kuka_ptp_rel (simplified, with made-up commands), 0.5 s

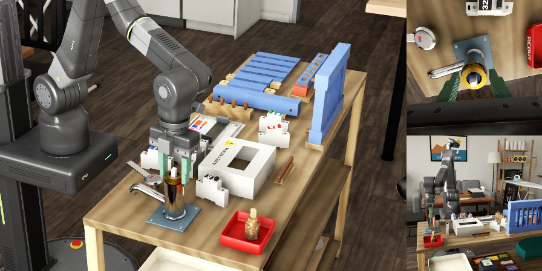R joints 19 37 74 0 69 -101, 546 -238 970, -1 1 -100, 99 -15 -1, 51. Torso joints 416. Base. Camera 1131 -1415 1773, -35 81 -47, 91 41 2

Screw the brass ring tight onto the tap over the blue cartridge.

PTP_REL {A1 -0.10, A2 -0.07, A3 0.17, A4 -0.27, A5 -0.17, A6 3.49}
GRIP(31.2)
